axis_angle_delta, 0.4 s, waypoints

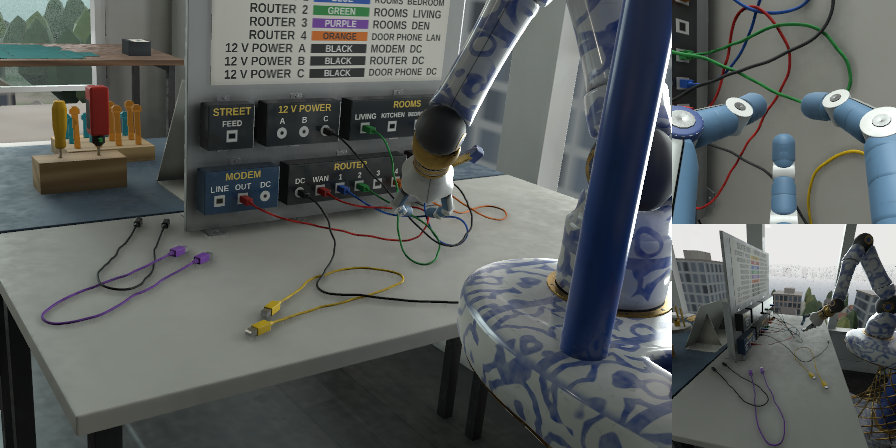R 485 36 924, 65 -33 -68, -61 31 -73, 29, tips 0 -22 147, 20 11 147, -20 11 147. Base. Camera -624 746 1315, 85 -42 -32, -42 -90 7

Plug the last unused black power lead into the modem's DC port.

position: -7.8 13.7 -0.8; rotation: 0.07 0.14 -0.99 13.1; gripper: 2.8; thumb: 0.0 0.0 0.0; index: 0.0 0.0 0.0; middle: 0.0 -0.1 -0.1
